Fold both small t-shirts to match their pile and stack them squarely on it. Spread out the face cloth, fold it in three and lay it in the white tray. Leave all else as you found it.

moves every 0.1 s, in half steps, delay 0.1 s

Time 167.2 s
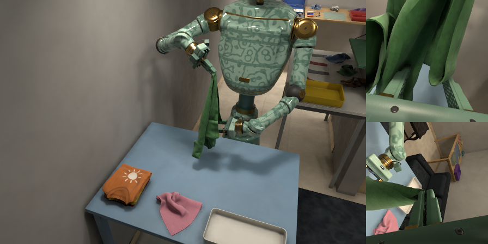C536 R538632529564550442537413466002e474635620 L536706530408518534535499594056e644673550

hold
hold
hold
hold
hold
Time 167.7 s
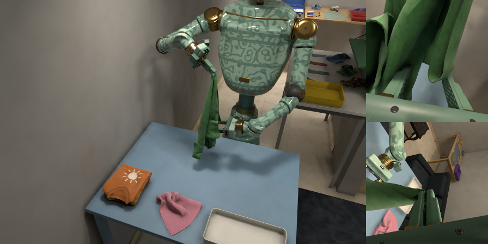C536 R538632529564550442537413466002e474635620 L536706530408518534535499594056e644673550

hold
hold
hold
hold
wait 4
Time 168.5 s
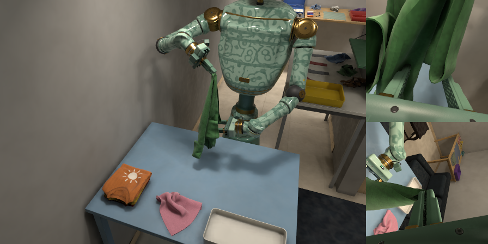C536 R538632529564550442537413466002e474635620 L536706530408518534535499594056e644673550

L504498499
L507498499500500500503
L510498496
L513496496500500500505
L514494494
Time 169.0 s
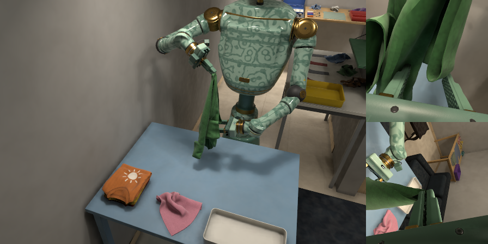C536 R538632529564550442537413466002e474635620 L538706529408518534535499594056e645673550

L516494493500500500506
L514494494
L511494497
L509494497
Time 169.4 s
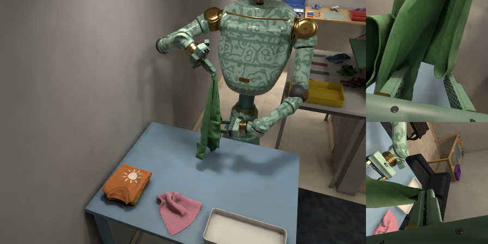C536 R538632529564550442537413466002e474635620 L541704528408518534535499594062e648673549

L506492497499500499500
L503490497
L504488499497500497500
L504486499499500496500
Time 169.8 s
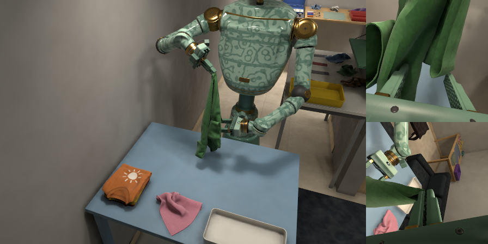C536 R538632529564550442537413466002e474635620 L542703527408519534535500594062e651672548

R501498501 L504484499499500496500
L501484499497500494500e513488482
L501486499
L503488500499500496500
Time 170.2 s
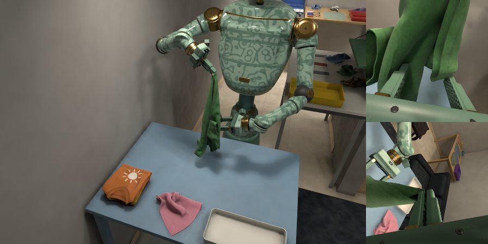C536 R538632529564550442537413466002e474635620 L542700527409523534534500594062e653671546

L503490500499500496500
L501492499
L500494500499502499500
hold
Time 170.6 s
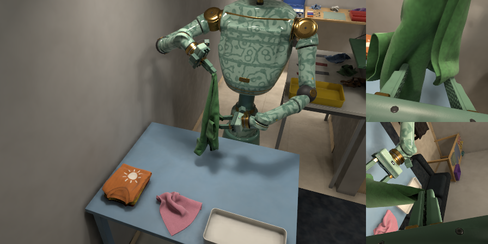C536 R538632529564550442537413466002e474635620 L543698527409526533535500594062e654669544

hold
hold
hold
hold
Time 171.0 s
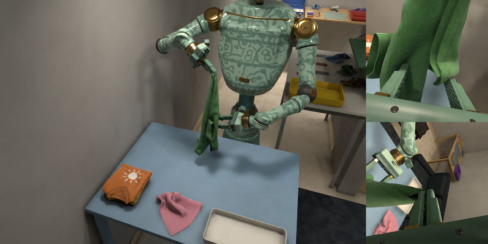C536 R538632529564550442537413466002e474635620 L543698526410526534535500594062e654669544

hold
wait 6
L501496496500500500490
L501496493500500500490
L501496493500500500490
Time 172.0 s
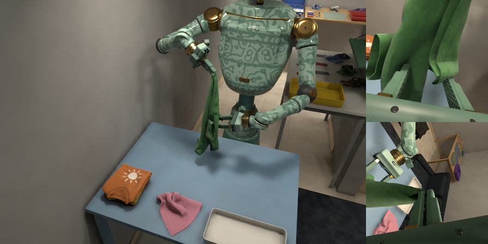C536 R538632529564550442537413466002e474635620 L543697526410526534535500594052e654669544

L500494492500500500490
L501494490500498500490
L501496490500498500490
L500498492500500500490
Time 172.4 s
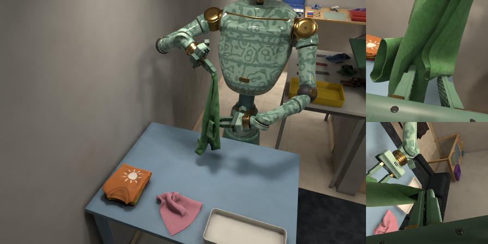C536 R538632529564550442537413466002e474635620 L543697524409526533534500594032e654668543

L499498493500500500490
L499498493500500500490
L499498496500500500490
L499500499500500500491
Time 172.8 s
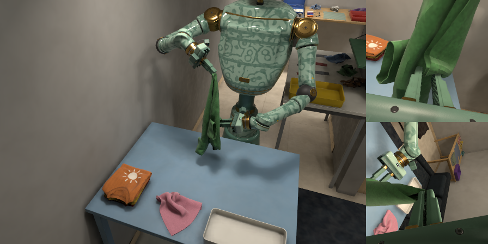C536 R538632529564550442537413466002e474635620 L543696522409526533535500594012e653668542

L500500500500500500494
hold
hold
hold
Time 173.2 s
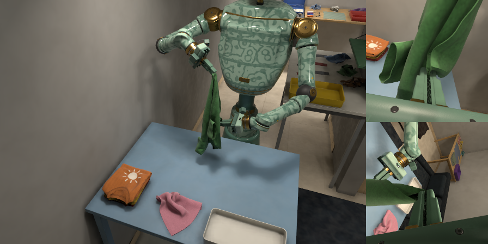C536 R538632529564550442537413466002e474635620 L543696522409526534535499594003e653668542

hold
hold
hold
hold
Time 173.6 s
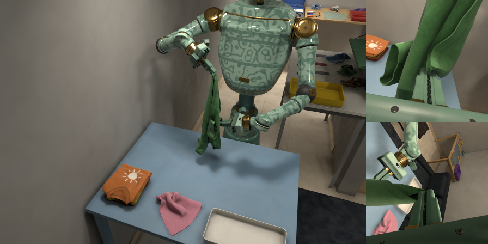C536 R538632529564550442537413466002e474635620 L543696522409526534535499594003e653668542

hold
hold
hold
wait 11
R500500500500502500500 L504498499499500499500
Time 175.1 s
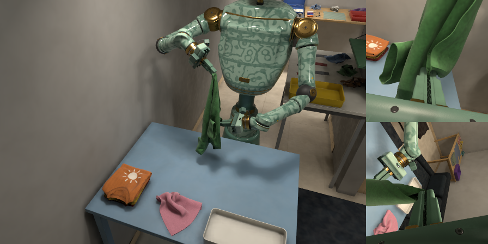C536 R538632529564550442537413466002e474635620 L543696522409526534535499594003e653668542

R500500500500504500500 L509496497496500499500
R500500500500504500500 L514494497494500497500
R497502500500506500500 L521492496493500496500
R497504500500508500500 L526490492490500493500
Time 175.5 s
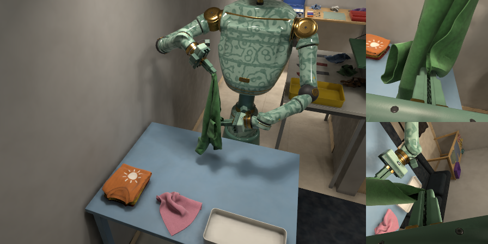C536 R538632528563550440536413465002e474635620 L545696521410529532534502594003e655667541

R497504500500510500500 L527488490489500491500
R496502499500512500500 L531486489489500491500
R494504497500512500500 L535484488486500491500
R496504499499512501500 L534484486485498490500
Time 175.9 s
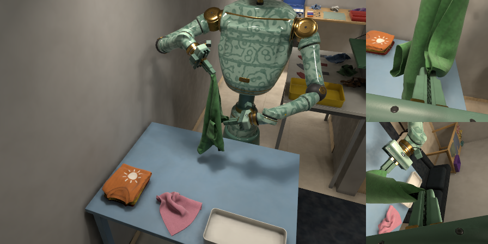C536 R537633528557550435532413462002e474635622 L553693519412539528534509593003e665663538

R496504499499514501500 L533484488486498489500
R494506497500514500500 L530484487487500490500
R494506497500512500500 L528484486486500491500
R494506497501514501500 L527484487485498490500e527470482
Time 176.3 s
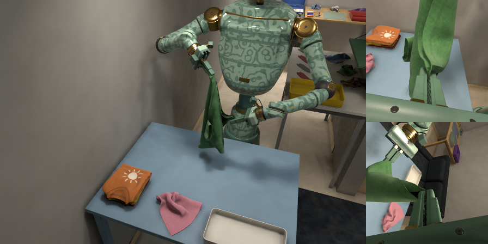C536 R536634527551550430529413459002e474635623 L559690516415547523534515593003e670659535

R494506497501516501500 L526482486486498489500
R494506497500516500500 L527480485485498487500
R493506496500516500500 L527478485483496489500
R492506494500518500500 L524476485482494487500
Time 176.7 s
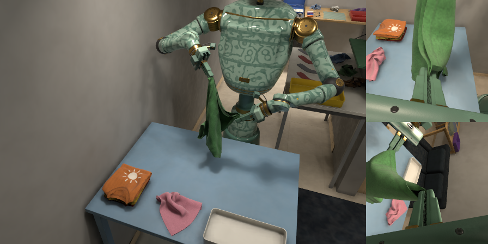C536 R534636526542551425524414456002e474636623 L565686513420557515534523591003e676652532

R493506496500520500500 L524476485482494487500
R493508496501522501500 L526474483482494487500
R492510494501522501500 L526474483480494486500
R492510494501522501500 L524472485480492486500
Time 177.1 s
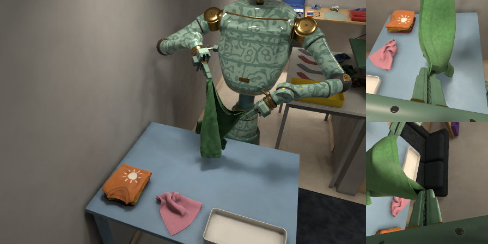C536 R532638525528551419516414452002e475638622 L571680508426568501532534588003e682645529

R492508494501522501500 L524472485480492486500
R492508494501522501500 L521472485479492487500
R492510494503520500500 L520472486480492489500
R492508494503520500500 L518472487482492490500
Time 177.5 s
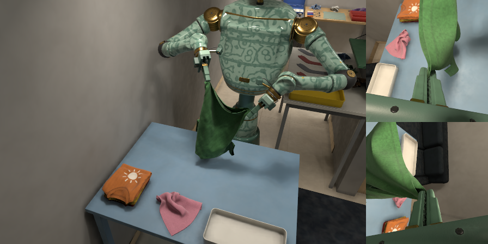C536 R531640523516552416509415449002e477640619 L575674505433573487530543585003e683641527

R492508494501520501500 L516472487482492490500
R494508494501518501500 L516472487480492489500
R494508494503518500500 L516470487479490490500
R493508493503520500500 L513466487477490491500
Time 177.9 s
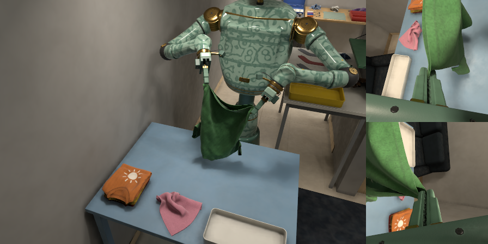C536 R529642522504554416502416446002e480642615 L579668502441575472529553580003e684638526

R492508491501522501500 L511464486476488493500
R492508491503522500500 L513462485476486493500
R492508491503522500500 L513460485475486491500
R492510491503520500500 L510462485475486494500
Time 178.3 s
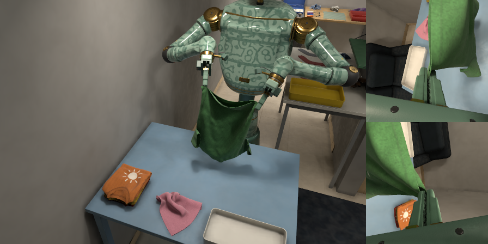C536 R527644520490555417493417445002e483644610 L582660499449572453525565572003e682635524

R493510493503520500500 L509462486476486496500
R493508493503518500500 L509464486477486494500
R496506493500516500500 L509466489477486494500
R494504494500514500500 L506472492482488496500
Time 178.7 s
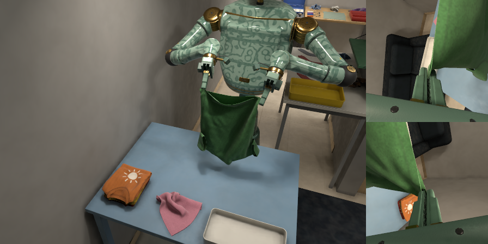C536 R525646518478557421485418445002e488646605 L584652496458564436521576561003e679634522

R496504496503512500500 L504478493486492497500
R499502499503510500500 L503484494489494497500
R499502499 L504488496493496499500
R499500499500502500500
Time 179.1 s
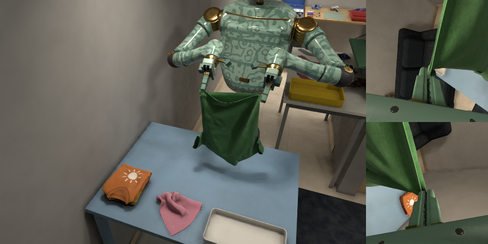C536 R525647517472558423480418446002e491647602 L585648494463558427520582554003e675634521

L500498500
hold
R501500501
hold
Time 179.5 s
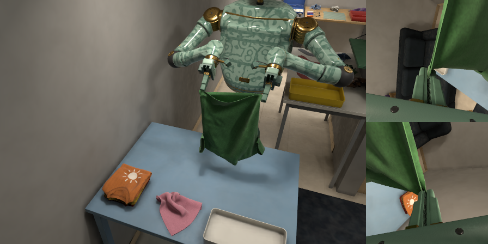C536 R524647516472558423480418446002e491648602 L585647494464557427520582554003e675634521

hold
hold
hold
hold
